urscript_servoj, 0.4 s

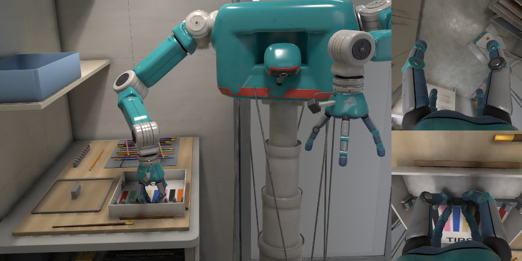R joints 24 50 -49 95 -126 77 -25, 374 -331 817, -3 2 -100, -41 -91 0, 34, tips 0 -24 123, 23 0 123, 0 23 123, -23 0 123. L joints 74 47 -66 89 -95 90 -35, 504 205 1076, 0 0 -100, 0 -100 0, 126, tips 0 73 123, 73 0 123, 0 -73 123, -73 0 123. Torso joints 586. Base. Camera 1394 208 1387, -89 -34 -29, -35 94 -4
servoj([0.4120, 0.8719, -0.8466, 1.6613, -2.2049, 1.3415, -0.4435]) # right
rq_move(187) # right
set_thumb([0.000, -0.024, 0.123]) # right
set_index([0.023, 0.000, 0.123]) # right
set_middle([0.000, 0.023, 0.123]) # right
set_ring([-0.023, 0.000, 0.123]) # right
servoj([1.2874, 0.8226, -1.1588, 1.5499, -1.6558, 1.5787, -0.6038]) # left
rq_move(0) # left
set_thumb([0.000, 0.073, 0.123]) # left
set_index([0.073, 0.000, 0.123]) # left
set_middle([0.000, -0.073, 0.123]) # left
set_ring([-0.073, 0.000, 0.123]) # left
set_torso([0.586])
set_base([0.000, 0.000, 0.0000])

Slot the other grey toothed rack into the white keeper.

servoj([0.4221, 0.9090, -0.8279, 1.7334, -2.1771, 1.3867, -0.4138]) # right
set_index([0.024, 0.000, 0.123]) # right
set_middle([0.000, 0.024, 0.123]) # right
set_base([0.000, 0.000, 0.0001])
